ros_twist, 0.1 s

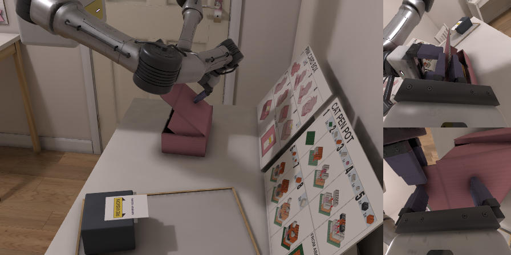R 414 -79 961, -71 2 -70, 70 -2 -72, 91. L 364 -42 981, 0 -100 0, -64 0 -77, 12. Base. Camera 547 -1199 1473, -9 86 -51, 99 12 3

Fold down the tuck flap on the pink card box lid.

right_twist: {linear: {x: 0.000, y: 0.000, z: 0.000}, angular: {x: 0.00, y: 0.00, z: 0.00}}
right_gripper: {position: 0.091}
left_twist: {linear: {x: 0.000, y: 0.000, z: 0.000}, angular: {x: 0.00, y: 0.00, z: 0.00}}
left_gripper: {position: 0.009}
cmd_vel: {linear: {x: 0.000, y: 0.000}, angular: {z: 0.00}}
